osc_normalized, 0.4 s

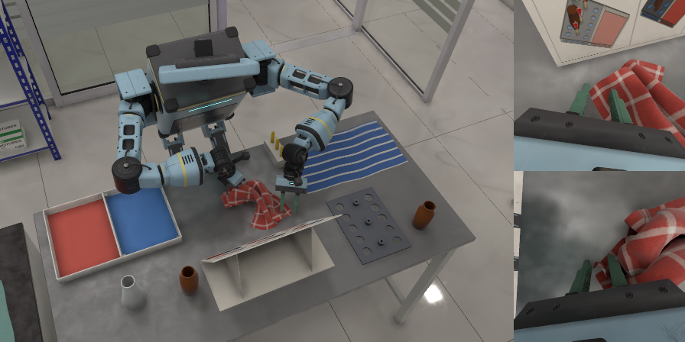R 409 10 867, -10 33 -94, 94 35 2, 30. L 590 140 867, 51 -30 -81, -50 -87 1, 36. Base. Camera 1432 -422 2361, -55 28 -79, 41 91 4

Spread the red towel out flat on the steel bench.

[0.064, 0.025, 0.001, -0.004, 0.010, 0.001, 0.83, -0.035, -0.058, 0.000, -0.004, 0.002, 0.000, 0.81, 0.000, 0.000, 0.000]
